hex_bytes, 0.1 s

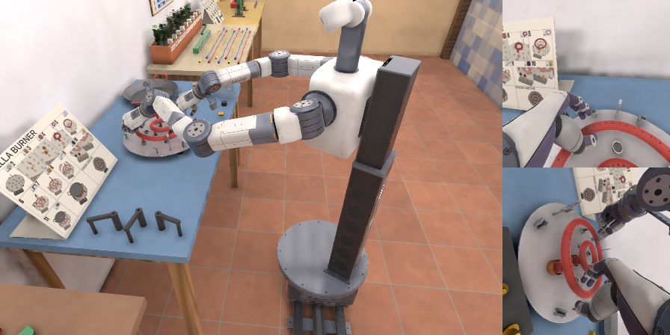R -300 725 1285, -20 86 47, -92 0 -40, 34, tips 15 22 124, 24 71 125, 6 71 125, -10 40 66, -22 40 60. L -504 725 1182, -20 87 46, 92 0 40, 35, tips 15 -22 125, 23 -71 126, 6 -71 125, -10 -41 66, -21 -39 59. Base. Camera 819, 0 63 78, 100 1 0

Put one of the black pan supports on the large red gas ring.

7AA70B79C81C83283AA458008008008008008008008008008008008008008008007347E27327DA79085BA38800800800800800800800800800800800800800800800800800800
